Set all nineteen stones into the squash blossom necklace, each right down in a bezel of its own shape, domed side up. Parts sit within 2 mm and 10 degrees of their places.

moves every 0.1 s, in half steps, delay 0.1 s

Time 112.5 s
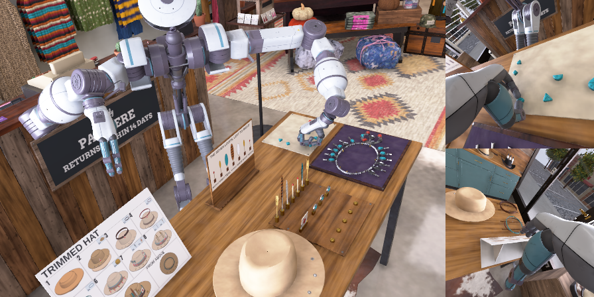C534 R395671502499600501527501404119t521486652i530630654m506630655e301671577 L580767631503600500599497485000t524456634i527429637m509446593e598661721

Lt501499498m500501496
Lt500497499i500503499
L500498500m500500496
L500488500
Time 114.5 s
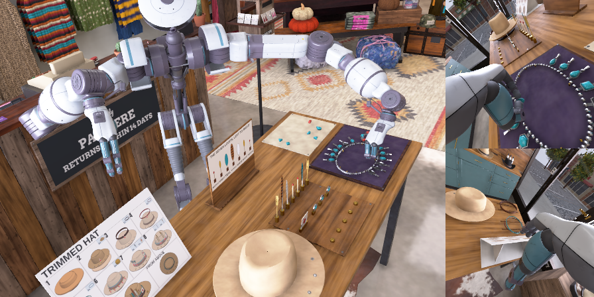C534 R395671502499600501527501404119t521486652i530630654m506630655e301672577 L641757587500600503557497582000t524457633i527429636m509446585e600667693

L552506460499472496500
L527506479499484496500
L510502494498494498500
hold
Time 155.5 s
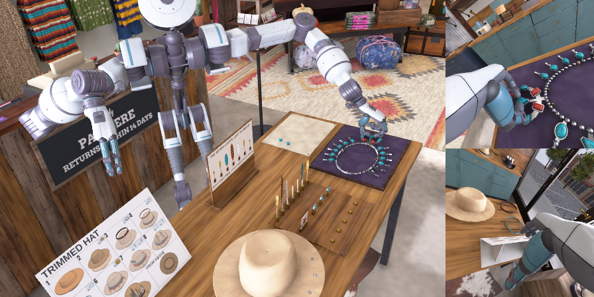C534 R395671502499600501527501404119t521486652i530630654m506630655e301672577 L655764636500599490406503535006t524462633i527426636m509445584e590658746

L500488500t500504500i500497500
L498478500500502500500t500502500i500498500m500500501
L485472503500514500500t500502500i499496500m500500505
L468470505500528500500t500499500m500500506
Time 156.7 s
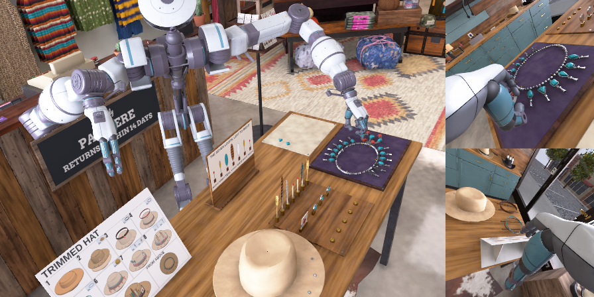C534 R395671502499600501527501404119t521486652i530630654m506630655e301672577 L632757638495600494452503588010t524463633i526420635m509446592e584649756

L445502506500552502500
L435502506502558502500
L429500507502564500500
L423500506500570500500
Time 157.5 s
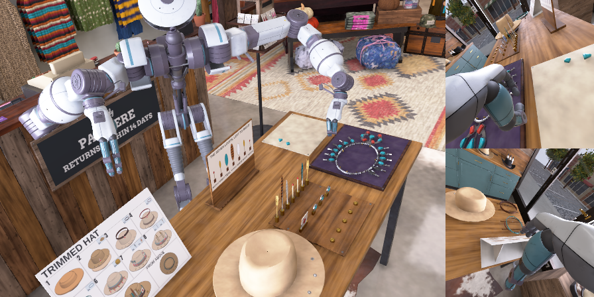C534 R395671502499600501527501404119t521486652i530630654m506630655e301672577 L604757641496600499539502592010t524463633i526420635m509446593e583657759

L416502508502578502500
L416502508502578500500
L414500508500576500500
L416500508500576500500
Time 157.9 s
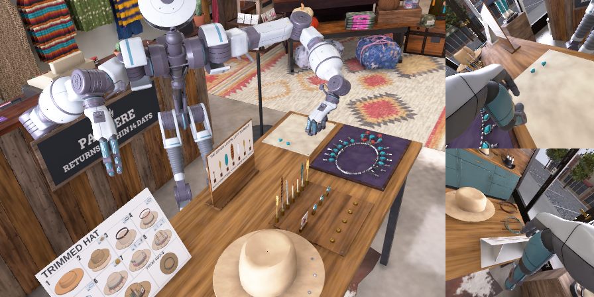C534 R395671502499600501527501404119t521486652i530630654m506630655e301672577 L587757643497600501582502557010t524463633i526420635m509446593e586658752

L416500508502576500500e526508446
L416500508502578500500e523510440
L416500508500578500500
L413504512502576500500
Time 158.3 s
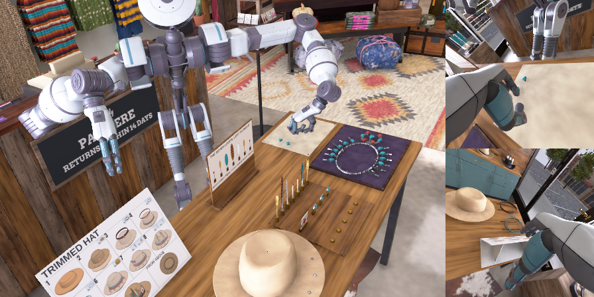C534 R395670502499600500527500404119t521486652i530630654m506630655e301671577 L569757645499600501600501506010t524463633i526420635m509446593e591659743

L415500506500576500500
L416516508502576500500
L423524508502570502500
L439524505502556502500
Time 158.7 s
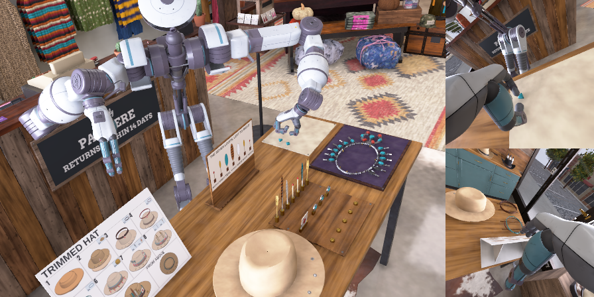C534 R395671502499600501527501404119t521486652i530630654m506630655e301672577 L552758647500600500588501453010t524463633i526420635m509446593e596660728

L462516504500536500500
L483508504500516500500
hold
L500500500
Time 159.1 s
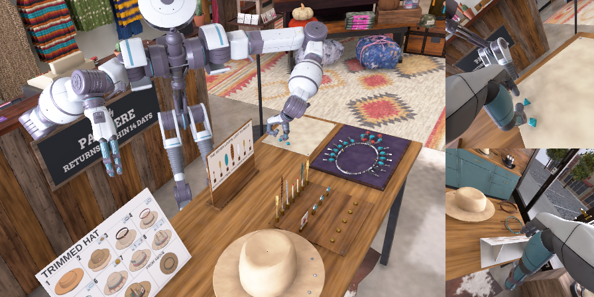C534 R395671502499600501527501404119t521486652i530630654m506630655e301672577 L543762648499600500571501430010t524463633i526420635m509446593e598663718

hold
hold
hold
hold
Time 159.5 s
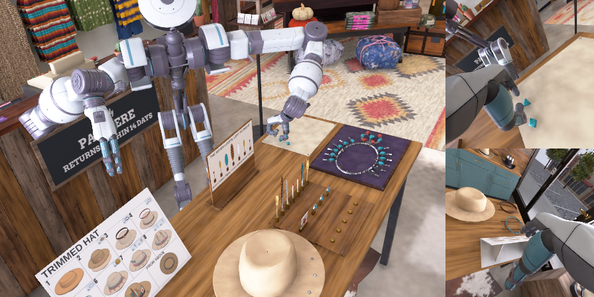C534 R395671502499600501527501404119t521486652i530630654m506630655e301672577 L543762648499600501571501430010t524463633i526420635m509446593e598663718

L500500498
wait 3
L505508505
L510514510
L510518510
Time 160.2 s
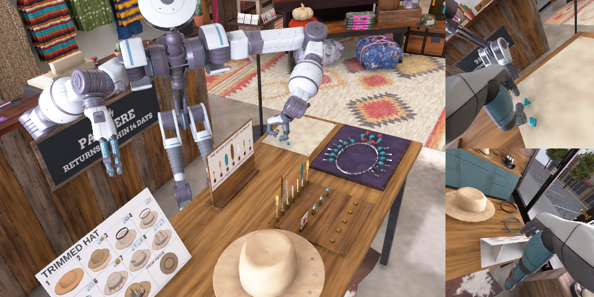C534 R395671502499600501527501404119t521486652i530630654m506630655e301672577 L543763648499600501571501430010t524463633i526420635m509446593e598663717

L507518508500502500500t500499500i500501500
L503514505t500496500i501505500
L500510502
L500504500t500496500i501505500
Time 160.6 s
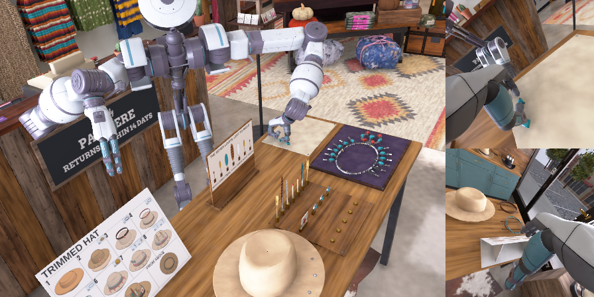C534 R395671502499600501527501404119t521486652i530630654m506630655e301672577 L545766650499600501571501429008t524462633i526422635m509446593e598663718

Li500505500
Lt500497500
Lt500502500i499500500
Lt500499499i500501499m500500498
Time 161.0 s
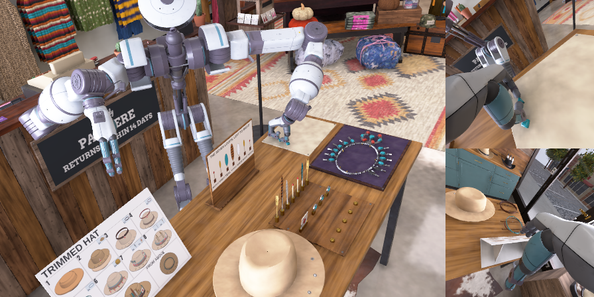C534 R395671502499600501527501404119t521486652i530630654m506630655e301672577 L544767650499600501571501429002t524459634i527427636m509446593e598663718

Lm500501496
L500500500t500498499i500503499
L500490500m500500496
L503476497500498500500m500500496
L518456483500494500500t500497499
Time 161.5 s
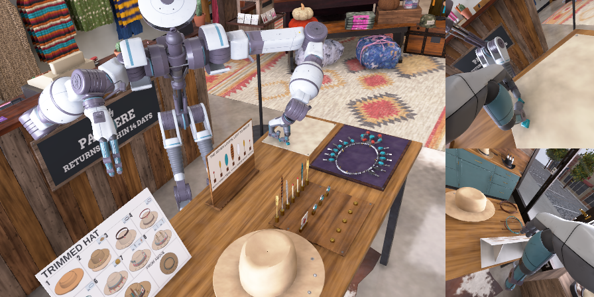C534 R395671502499600501527501404119t521486652i530630654m506630655e301672577 L545766650499600501571501430002t524459633i527427635m509446589e598663718

L540448468500486500500m500499497
L567464445500476500500
L590488425500470500500
L603500414500466500500
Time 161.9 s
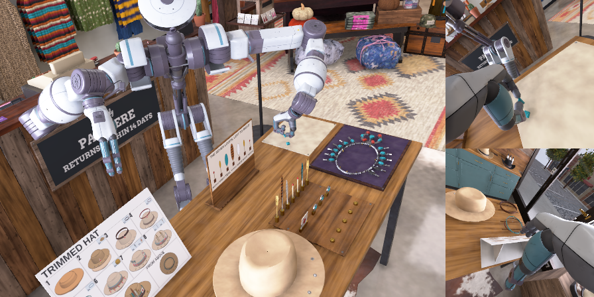C534 R394671502499600501527501404119t521486652i530630654m506630655e301672577 L552757643499600500578501437002t524459633i527427635m509445585e598661720

L605502412500464500500e510498455
L605500414500464498500
L607498413498464498500
L605502414498464498500
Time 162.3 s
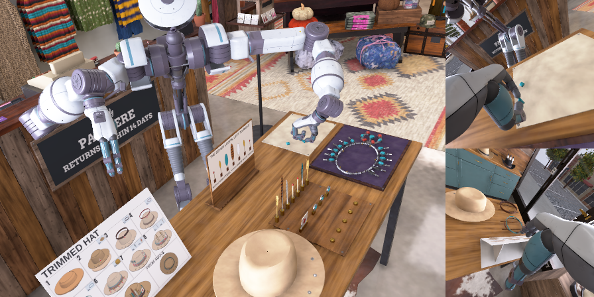C534 R395671502499600501527501404119t521486652i530630654m506630655e301671577 L574757625498600501591502458002t524459633i527427635m509445584e599661711

L603502414498466498500
L603502414498466498500e502502433
L603502414498464498500e500502426
L603500414498464498500e497506421
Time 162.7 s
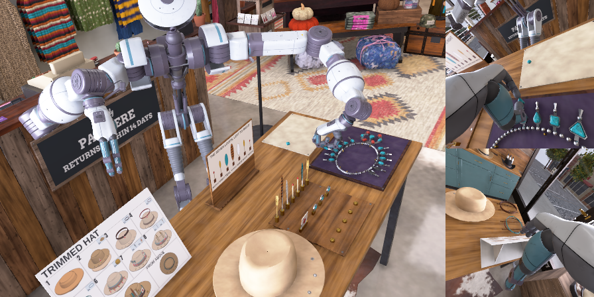C534 R395671502499600501527501404119t521486652i530630654m506630655e301672577 L596757608498600501598502482002t524459633i527427635m509445584e600663698

L602500416498466498500e492508414
L602504416499466496500
L600502415499466496500
L588504427500468498500
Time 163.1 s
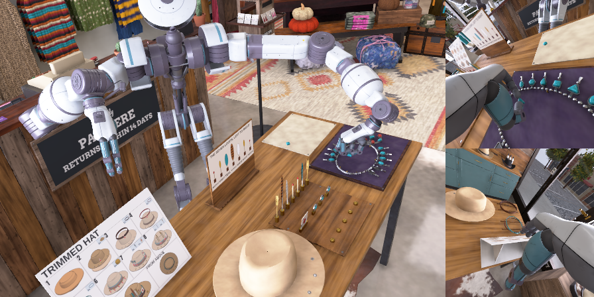C534 R395671502499600500527501404119t521486652i530630654m506630655e301671577 L617757590498600500600502508002t524459633i527427635m509445584e599665679

L578504435498472498500
L570506444499476496500
L558506451501480496500
L543506460501484496500
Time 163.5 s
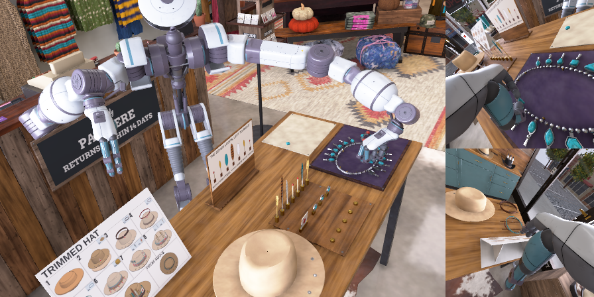C534 R395671502499600501527501404119t521486652i530630654m506630655e301671577 L635757576497600499596503528002t524459633i527427635m509445584e593672657

L526506477
hold
hold
hold
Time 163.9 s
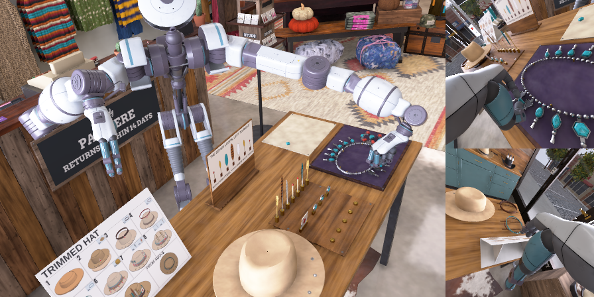C534 R395671501499600501527501404119t521486652i530630654m506630655e301671577 L641758570498600500594502535002t524459633i527427635m509445584e586677643

hold
hold
L497510505502498498500
L495518513502496498500
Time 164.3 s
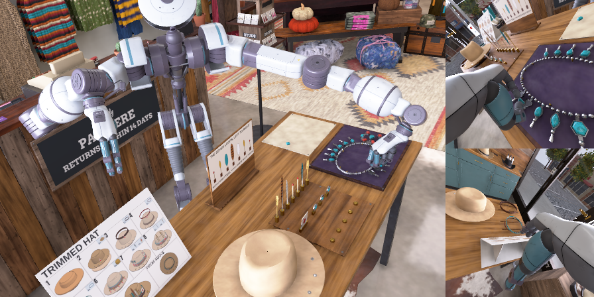C534 R395671502499600501527501404119t521486652i530630654m506630655e301671577 L641758571499600500594501535002t524459633i527427635m509445584e586677643

L497518516
L498514510
L500512502500500500500
L498512500
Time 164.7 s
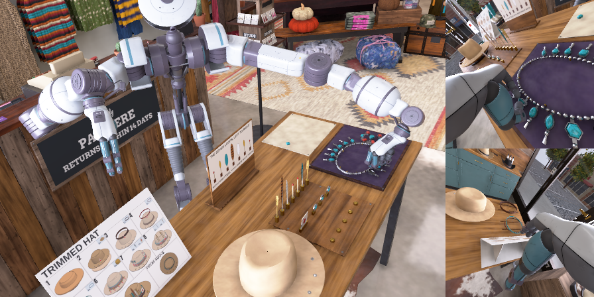C534 R395671502499600501527501404119t521486652i530630654m506630655e301671577 L640761573500600501593500536002t524459633i527427635m509445584e589677649

L498510498
L500506500
L500504500
hold
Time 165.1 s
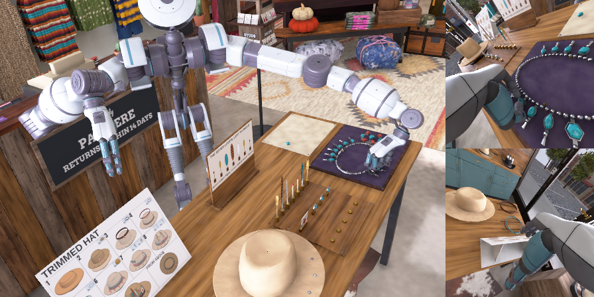C534 R395671502499600501527501404119t521486652i530630654m506630655e301671577 L640763573500600501593500536002t524459633i527428635m509445584e588678648

hold
hold
hold
L502500500t501498499i500502499
L502498500t500499500i500501500
